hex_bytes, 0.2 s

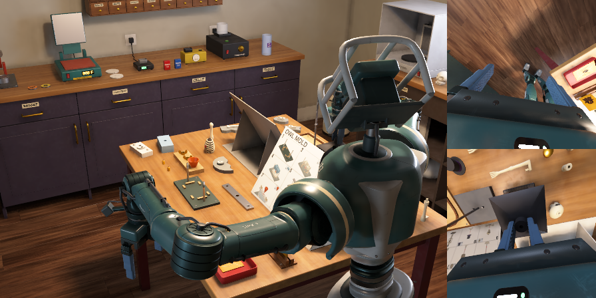R 445 845 1808, 1 100 1, 43 1 -90, 26. L -198 787 993, 0 100 0, 44 0 90, 110. Base. Camera 1053, 0 44 90, 100 1 0

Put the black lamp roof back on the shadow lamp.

7F580683D7ED80B803D62800800800800800800000800800800
